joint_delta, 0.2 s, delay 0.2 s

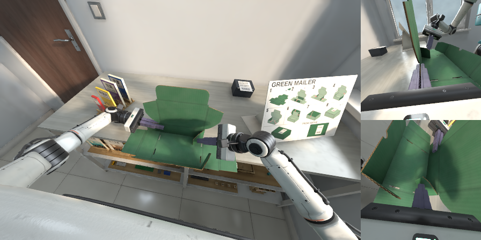R joints 19 28 -36 115 48 -67 123, 456 -21 823, 35 62 -71, 88 4 47, 0. L joints 38 39 -46 51 138 -84 72, 499 179 832, 2 -99 -17, -100 -2 1, 2. Torso joints 349. Base. Head 11 49. Camera 146 14 1315, 64 13 -75, 19 -98 0

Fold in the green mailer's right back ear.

R515468481523420483531500 L496501502503500507498498 B500500500
